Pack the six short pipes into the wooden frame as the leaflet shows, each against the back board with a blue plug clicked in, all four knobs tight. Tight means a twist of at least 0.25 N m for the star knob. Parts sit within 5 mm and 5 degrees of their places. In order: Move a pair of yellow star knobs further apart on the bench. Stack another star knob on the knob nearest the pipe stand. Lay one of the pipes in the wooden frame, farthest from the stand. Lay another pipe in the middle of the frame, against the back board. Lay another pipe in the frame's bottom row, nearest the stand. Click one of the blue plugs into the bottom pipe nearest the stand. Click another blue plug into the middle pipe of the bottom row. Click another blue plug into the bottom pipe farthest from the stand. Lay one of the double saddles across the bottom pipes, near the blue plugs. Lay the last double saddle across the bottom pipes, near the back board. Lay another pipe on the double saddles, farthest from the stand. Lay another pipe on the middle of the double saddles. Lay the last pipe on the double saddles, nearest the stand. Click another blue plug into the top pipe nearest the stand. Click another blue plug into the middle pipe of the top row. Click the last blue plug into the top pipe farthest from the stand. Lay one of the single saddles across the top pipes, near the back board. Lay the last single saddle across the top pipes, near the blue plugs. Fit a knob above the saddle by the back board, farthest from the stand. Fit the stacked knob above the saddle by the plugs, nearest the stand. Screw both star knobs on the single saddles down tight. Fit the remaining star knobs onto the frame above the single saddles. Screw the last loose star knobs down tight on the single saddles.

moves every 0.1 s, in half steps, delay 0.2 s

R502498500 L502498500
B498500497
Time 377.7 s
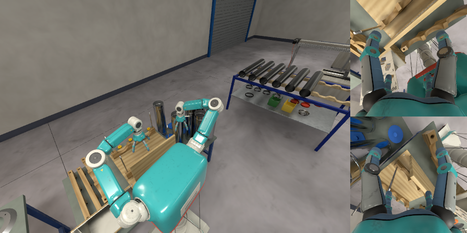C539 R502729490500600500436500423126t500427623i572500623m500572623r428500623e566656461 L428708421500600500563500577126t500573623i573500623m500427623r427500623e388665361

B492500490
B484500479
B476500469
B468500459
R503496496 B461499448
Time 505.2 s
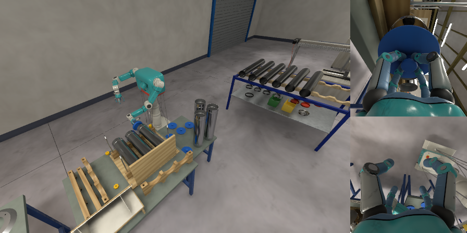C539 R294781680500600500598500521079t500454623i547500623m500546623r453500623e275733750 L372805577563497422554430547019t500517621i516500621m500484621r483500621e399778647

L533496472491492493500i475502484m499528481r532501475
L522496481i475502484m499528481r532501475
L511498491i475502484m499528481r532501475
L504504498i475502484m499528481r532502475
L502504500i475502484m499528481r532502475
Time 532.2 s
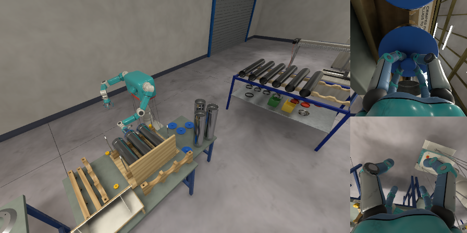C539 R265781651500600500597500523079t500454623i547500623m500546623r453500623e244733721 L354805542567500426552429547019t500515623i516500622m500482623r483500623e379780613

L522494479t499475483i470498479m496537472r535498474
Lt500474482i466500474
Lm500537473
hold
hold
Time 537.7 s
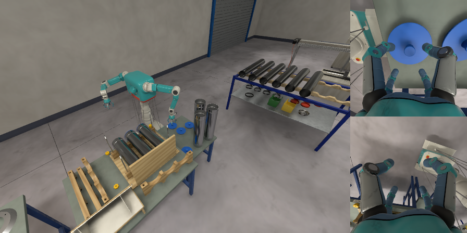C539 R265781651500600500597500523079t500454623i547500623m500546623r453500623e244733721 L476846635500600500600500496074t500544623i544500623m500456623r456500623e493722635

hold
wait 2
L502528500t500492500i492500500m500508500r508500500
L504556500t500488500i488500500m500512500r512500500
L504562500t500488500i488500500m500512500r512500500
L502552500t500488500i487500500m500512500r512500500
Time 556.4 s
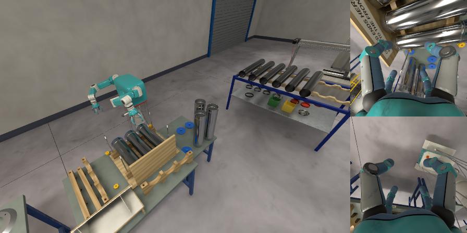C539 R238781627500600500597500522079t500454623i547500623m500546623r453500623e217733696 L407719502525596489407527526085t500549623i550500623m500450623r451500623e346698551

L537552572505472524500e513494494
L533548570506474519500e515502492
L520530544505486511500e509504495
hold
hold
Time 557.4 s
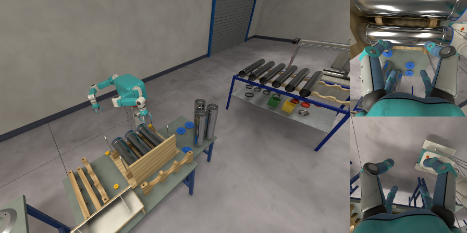C539 R238781627500600500597500522079t500454623i547500623m500546623r453500623e217733696 L417735523503600499400503498085t500549623i550500623m500450623r451500623e350697550

L505504511
R500498502
hold
R502496502
R502486502e500488500 L502488502e502500498
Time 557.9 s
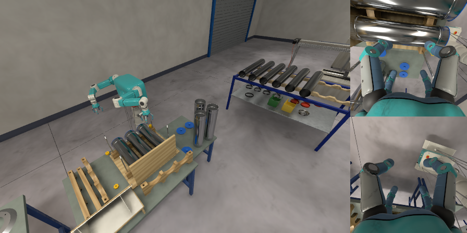C539 R238781627500600500597500522079t500454623i547500623m500546623r453500623e217733696 L419738526500600500400500494085t500549623i550500623m500450623r451500623e352697549

R500470500e500468500 L502472502e504492498
R500456500e500454500 L502456502e506480497
R502450502e500452500 L502450502e506474497
R502454502e500456502 L500454502e504474498
R500458502e502458502 L500458500e504472500
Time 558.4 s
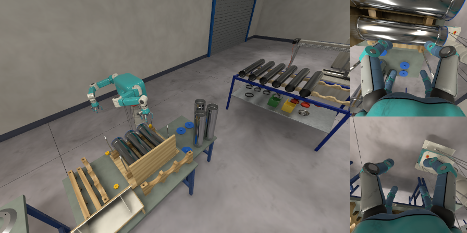C539 R238774627500600500597500522079t500454623i547500623m500546623r453500623e217724696 L419731527500600500400500494085t500549623i550500623m500450623r451500623e353693548

R500458502e502456502 L502458500e504470500
R502466502e502458502 L502464502e502474500
R502480502e502472500 L502480502e500488498
Re500490500 Le500500498
hold
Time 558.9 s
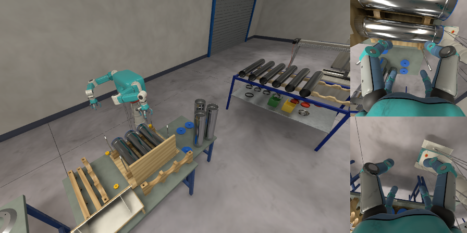C539 R238763627500600500597500523079t500454623i547500623m500546623r453500623e217713696 L419720527500600500400500494085t500549623i550500623m500450623r451500623e353687548

hold
hold
hold
B503500502
B512500507
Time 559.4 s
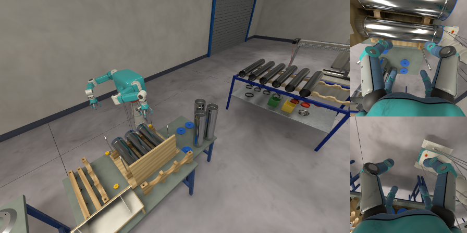C539 R238763627500600500597500522079t500454623i547500623m500546623r453500623e217713696 L419720527500600500400500494085t500549623i550500623m500450623r451500623e353687548

B523500514
B533501522
B543501529
R502498498 L502498500 B551502531
B558503533
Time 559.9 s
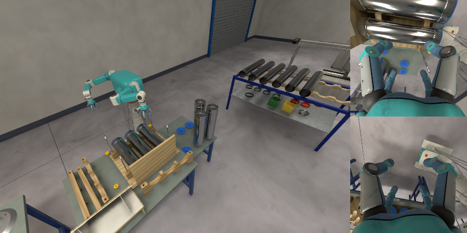C539 R231763614500600500596500527079t500454623i547500623m500546623r453500623e206713679 L417720522500600500401500490085t500549623i550500623m500450623r451500623e349687539

B562504534
B564505533
B565506528
B562507521
B557507515
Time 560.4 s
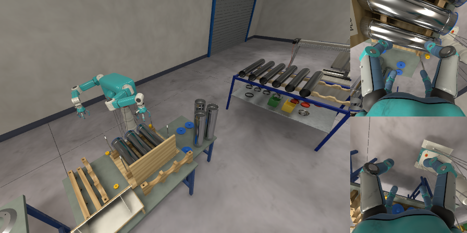C539 R218763574500600500591500541079t500454623i547500623m500546623r453500623e182713634 L416720512500600500403500474085t500549623i550500623m500450623r451500623e347687518

R500496504 L500496502 B551508507
L500496504 B543508501
B533509495
B522509489
B512510483
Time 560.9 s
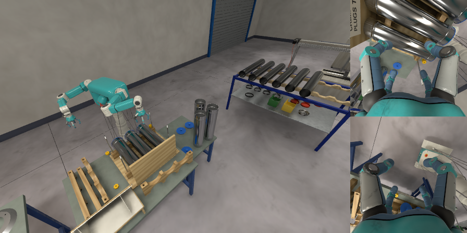C539 R210764539500600500585500552079t500454623i547500623m500546623r453500623e169713599 L414720502500600500407500463085t500549623i550500623m500450623r451500623e345687502

B509509480
B516508480
B527508472
L497500490 B538506458
R496502497 B547505443
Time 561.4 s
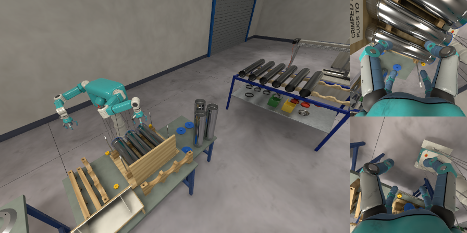C539 R206763536500600500586500551079t500454623i547500623m500546623r453500623e164713594 L410720495500600500407500464085t500549623i550500623m500450623r451500623e339687493

L494496497 B555502434
R498498502 B561500431
B564497433
B565495436
B564493445
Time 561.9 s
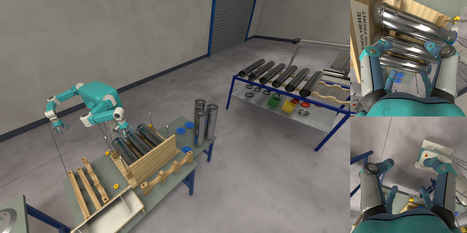C539 R177763524500600500594500535079t500454623i547500623m500546623r453500623e147713590 L370720448500600500402500481085t500549623i550500623m500450623r451500623e302687461

B560492458
L502498502 B553491471
L507498505 B545490485
R506496499 B535489498
B523488507
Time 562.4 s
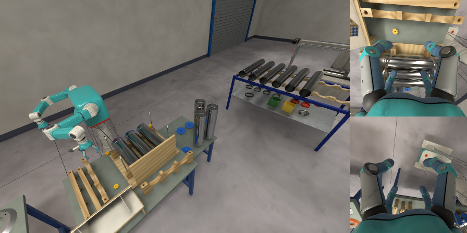C539 R147764522500600500599500516079t500454623i547500623m500546623r453500623e130713593 L322720411500600500400500500085t500549623i550500623m500450623r451500623e255687435

R506494503 L509496505 B511488515
hold
hold
hold
hold
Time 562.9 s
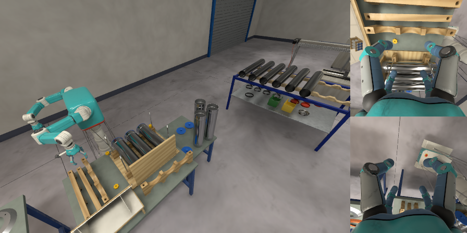C539 R142763517500600500599500516079t500454623i547500623m500546623r453500623e125713588 L317720406500600500400500500085t500549623i550500623m500450623r451500623e252687431

L498530498e491496505 B500500500
L496564497e483490510
L489584495e479502511
L483596494502502500500e483530506
L483602496e482550504
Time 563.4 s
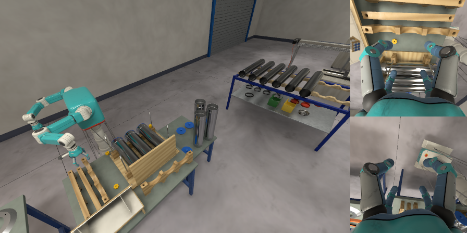C539 R141763517500600500599500517079t500454623i547500623m500546623r453500623e125713588 L315732405500600500400500500085t500549623i550500623m500450623r451500623e249686433

R502498502 L488602498500500498500e487566506
L488602499e485576510
L486600502
L486588504498502500500
L490570503
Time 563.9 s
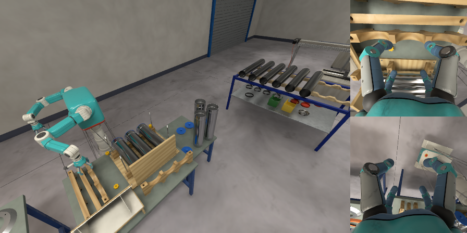C539 R141764517500600500599500517079t500454623i547500623m500546623r453500623e125713588 L310762404500600501400500501085t500549623i550500623m500450623r451500623e245704435

L497538504
L500510502
hold
hold
L502520504500502500500t500497500i496500500m500504500r504500500
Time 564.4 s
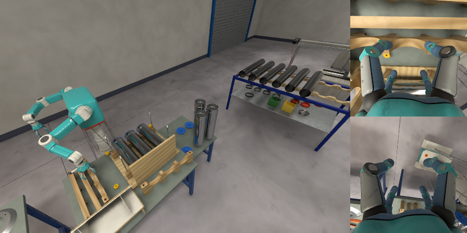C539 R141764517500600500599500517079t500454623i547500623m500546623r453500623e125713588 L309772404500600500400500502085t500549623i550500623m500450623r451500623e244709436

L507548507t500487499i482500498m500518498r518500498
L509566507500502500500t500496500i495500500m500505500r505500500
L507576507500504500500t500486498i481500497m500519497r519500497
L505576505t500504501i506500501m500494501r493500501
L502574502i507500501m500493501
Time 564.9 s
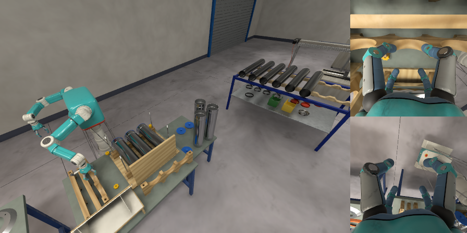C539 R141764517500600500599500517079t500454623i547500623m500546623r453500623e125713588 L310784405500600500400500503068t500542623i540500623m500460622r460500623e247718437

L502572500t500508501r489500501
L502570502
L502562502e513562525
L502552500e512570533
L500530500e507544521
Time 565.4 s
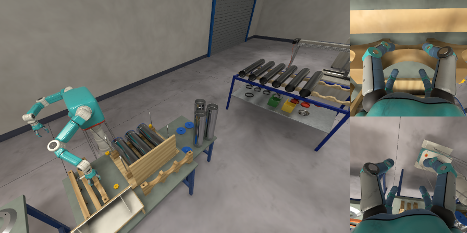C539 R141764517500600500599500517079t500454623i547500623m500546623r453500623e125713588 L310805406500600500400500504077t500545623i545500623m500455623r455500623e251732441

L500508500
hold
L502496502
Lt500496500i496500500m500504500r504500500
R502496500 L502498502t500488500i488500500m500512500r512500500
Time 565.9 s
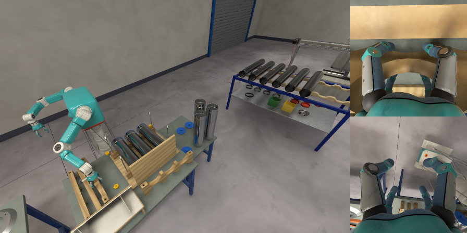C539 R141764517500600500599500517079t500454623i547500623m500546623r453500623e125713588 L310811406500600500400500504077t500546623i545500623m500455623r454500623e252737444

Lt500488500m500512500r512500500
Lt500488500i488500500m500512500r512500500
Lt500488500i488500500m500512500r512500500
Lt500494499i491500498m500509498r508500498
Lt500485494i478500491m500523491r522500491
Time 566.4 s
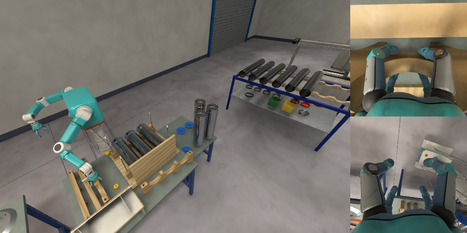C539 R141763517500600500599500517079t500454623i547500623m500546623r453500623e125713588 L310811406500600500400500504052t500532624i533500624m500467624r467500624e252737444

Lt500476487i466500481m500535480r535500481
Lt500474487i464500480m500537479r536500480
Lr535500481
Li466500481m500535481
hold
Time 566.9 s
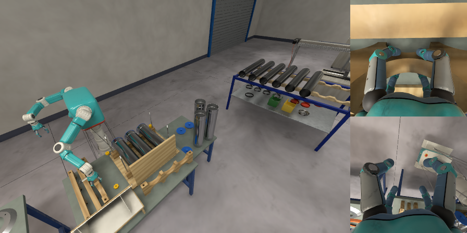C539 R141763517500600500599500517079t500454623i547500623m500546623r453500623e125713588 L310811406500600500400500504047t500530622i530500623m500469623r469500622e252738444

hold
hold
hold
hold
L500492500
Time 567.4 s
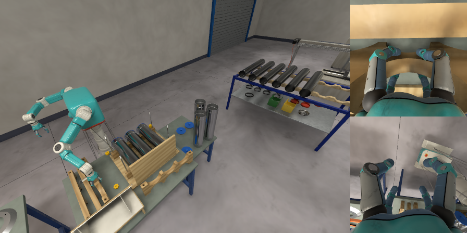C539 R141763517500600500599500517079t500454623i547500623m500546623r453500623e125713588 L310811406500600500400500504047t500530622i530500623m500469623r469500622e252738444

hold
hold
L502492502
hold
L500488502
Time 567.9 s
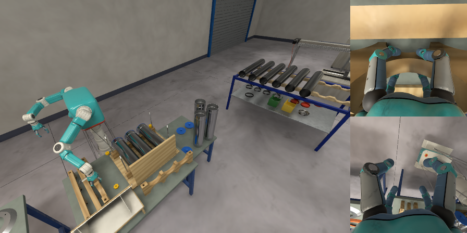C539 R141763517500600500599500517079t500454623i547500623m500546623r453500623e125713588 L310811406500600500400500505047t500530622i530500623m500469623r469500622e252738444

L499464504
L495436509
L492412513
L490402513
L491398511
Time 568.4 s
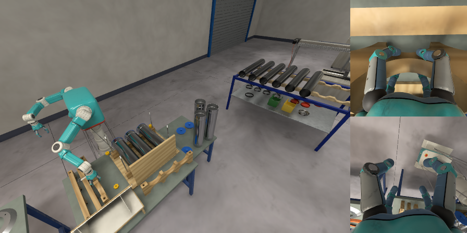C539 R141763517500600500599500517079t500454623i547500623m500546623r453500623e125713588 L309802407500600500400500504047t500530622i530500623m500469623r469500622e247732443

L493396511
L498394512502502500500
L501392512502504500500e488446487
L506392513500506500500e492444487
L510392517500506500500e496446486
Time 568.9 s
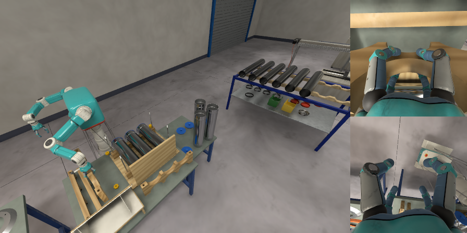C539 R141763517500600500599500517079t500454623i547500623m500546623r453500623e125713588 L307775410500600501400500506047t500530622i530500623m500469623r469500622e242719441

L515396520502508500500e506450483
L519398524500512500500e510432481
L528400531500514500500e512414480
L535404538500516500500e518418482
Re500500500 L540410543500518500500e526412485
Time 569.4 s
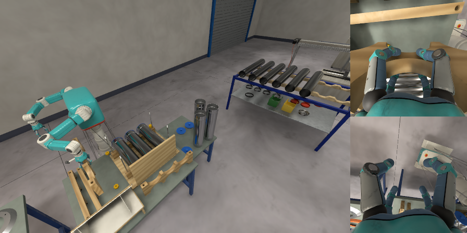C539 R141763517500600500599500517079t500454623i547500623m500546623r453500623e125713588 L311747415501600501401501514047t500530622i530500623m500469623r469500622e243701436

L546418549500522502500e533414486
L551426556500524502500e544436482
L556432562500526500500e548446484
L558440563500530500500
L559446569500530500500
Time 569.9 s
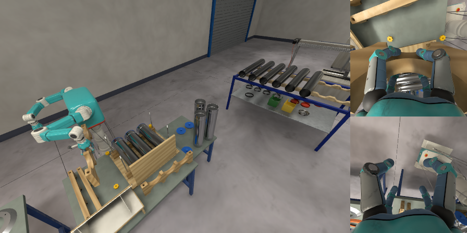C539 R141763517500600500599500516079t500454623i547500623m500546623r453500623e125713588 L324725428500600500406500533047t500530622i530500623m500469623r469500622e254680431

L559450573500532500500
L560456575502534500500
L558458577502534498500
R500498502 L556456580500534498500
L552454580502534498500
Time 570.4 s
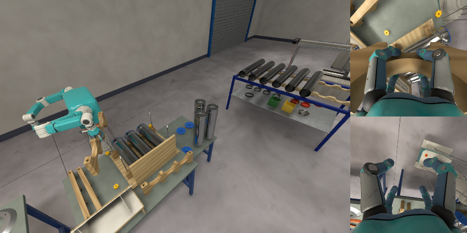C539 R141763517500600500599500517079t500454623i547500623m500546623r453500623e125713588 L342712450501600501422500563047t500530622i530500623m500469623r469500622e272666430

L550452578503534496500
L548446577503536496500
L546442575504536498500e571472517
L546440575506534497500
L544440575506532497500
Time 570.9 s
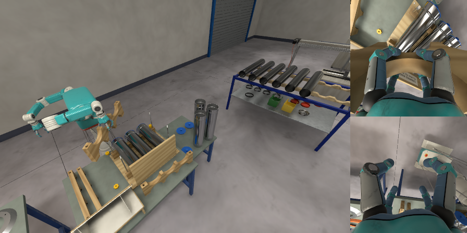C539 R141763517500600500599500517079t500454623i547500623m500546623r453500623e125713588 L354700470504600502444500583047t500530622i530500623m500469623r469500622e292655434

L542444579506534497500
L543454583506534497500
L543478585504534500500
L541506586502534502500
L532536581500528502500
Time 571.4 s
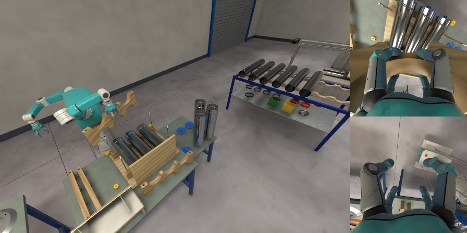C539 R141763517500600500599500517079t500454623i547500623m500546623r453500623e125713588 L366688492506600505474496596047t500530622i530500623m500469623r469500622e313650443

L521556574499524504500
L514570565497520504500e583556522
L511576555495516505500e591594519
L508568547497512504500e588620523
L507552539497510504500e566604526
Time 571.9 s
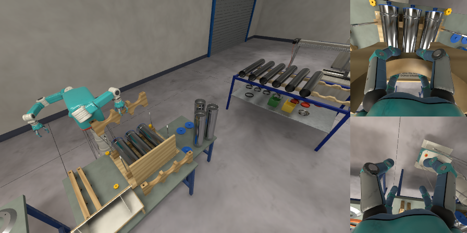C539 R141763517500600500599500517079t500454623i547500623m500546623r453500623e125713588 L373703512503600502499498600047t500530622i530500623m500469623r469500622e337663450

L503524524
L499500510m499535480
L496494500500500500500
L498494500
hold
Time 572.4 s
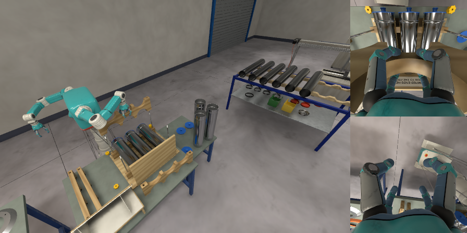C539 R141763517500600500599500516079t500454623i547500623m500546623r453500623e125713588 L374713519500600500505500600047t500530622i530500623m500469623r469500622e346677454

L500496502
L499508504
L497522506
L497528508
L497526508
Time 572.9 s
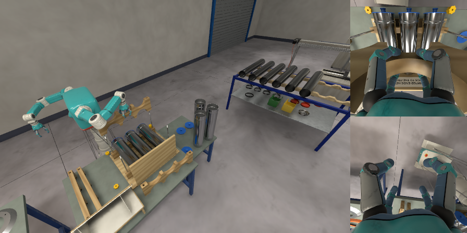C539 R141763517500600500599500516079t500454623i547500623m500546623r453500623e125713588 L374717519500600500505500600047t500530622i530500623m500469623r469500622e346678454

L497522504
L498518502
L500516500
L500514500m499535480
L500504500m499535480
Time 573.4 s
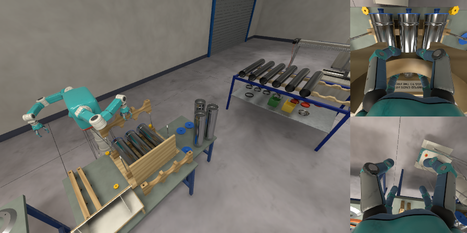C539 R141763517500600500599500516079t500454623i547500623m500546623r453500623e125713588 L374725520500600500505500600047t500530622i530500623m500469623r469500622e346679454

Lm499535480
Lm499535480
Lm499535480
Lm499535480
Lm499535480
L498496502m499535480
Lm499535480
Lm499535480
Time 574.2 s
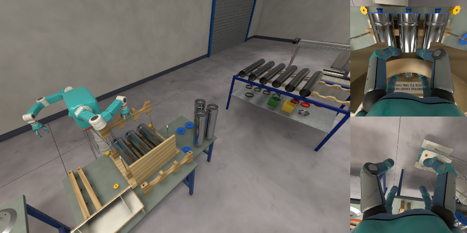C539 R141763517500600500599500517079t500454623i547500623m500546623r453500623e125713588 L374726520500600500505500600047t500530622i530500623m500469623r469500622e346679454

Lm499535480
Lm499535480
Lm499535480
L500508500m499535480
L500534500m499535480
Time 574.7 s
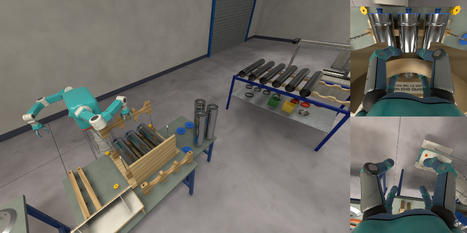C539 R141763517500600500599500517079t500454623i547500623m500546623r453500623e125713588 L374727521500600500505500600047t500530622i530500623m500469623r469500622e346679454

L500560500m498535480
L498576500m498535480e502512500
L498582500m498535480e504516501
L500582500m498535480e509528507
L498584500m498535480e509530507
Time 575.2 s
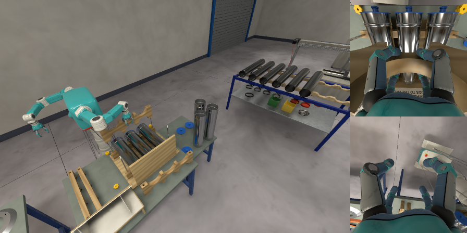C539 R141763517500600500599500517079t500454623i547500623m500546623r453500623e125713588 L374745520500600500505500600047t500530622i530500623m500469623r469500622e347682454

L498584500m498535480e509532509
L500582502m498535480e509536509
L500582502m498535480e507542511
L500578502m498535480e507542511
L498572500m498535480e508534513
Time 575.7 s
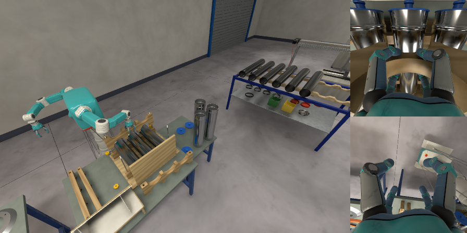C539 R141763517500600500599500516079t500454623i547500623m500546623r453500623e125713588 L374770520500600500505500600047t500530622i530500623m500469623r469500622e349693457

L498556500m498535480
L498536500m498535480
L500518500m498535480
Lm498535480
L500502500m498535480
